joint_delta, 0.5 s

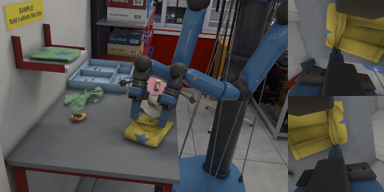R joints -3 11 104 10 -93 -103, 565 -148 894, 37 20 -91, 87 29 41, 3. L joints -36 16 98 -17 -96 -41, 525 -29 894, 41 6 -91, -87 -28 -41, 4. Torso joints 676. Base. Camera 1252 494 1443, -68 -59 -43, -68 73 7

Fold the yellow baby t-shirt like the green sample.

R500501498500501500498 L501501499500500499497 B462486500
